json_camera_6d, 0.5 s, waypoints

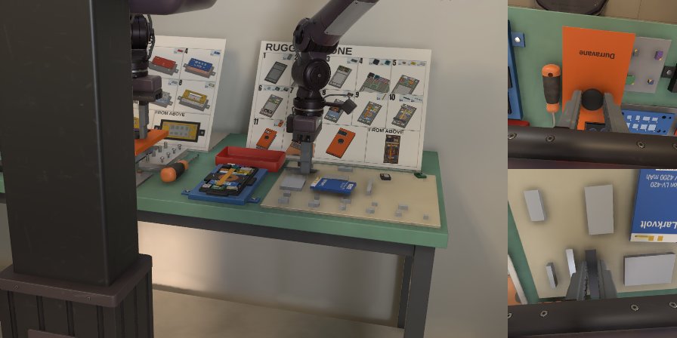R 115 -6 1321, -2 95 31, -25 30 -92, 13. L -253 -79 1270, -2 95 32, -97 -10 22, 28. Base. Camera 1283, 2 -95 -31
{"right": {"position": [0.115, -0.006, 1.321], "rotation": [0.968, 0.099, -0.229, -0.249, 0.299, -0.921], "gripper": 0.013}, "left": {"position": [-0.253, -0.079, 1.270], "rotation": [-0.241, 0.304, -0.922, -0.970, -0.099, 0.221], "gripper": 0.028}, "base": [0.000, 0.000, 0.000]}

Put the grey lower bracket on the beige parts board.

{"right": {"position": [0.115, -0.005, 1.322], "rotation": [0.968, 0.100, -0.229, -0.248, 0.300, -0.921], "gripper": 0.028}, "left": {"position": [-0.253, -0.079, 1.270], "rotation": [-0.241, 0.303, -0.922, -0.970, -0.099, 0.221], "gripper": 0.000}, "base": [0.000, 0.000, 0.000]}
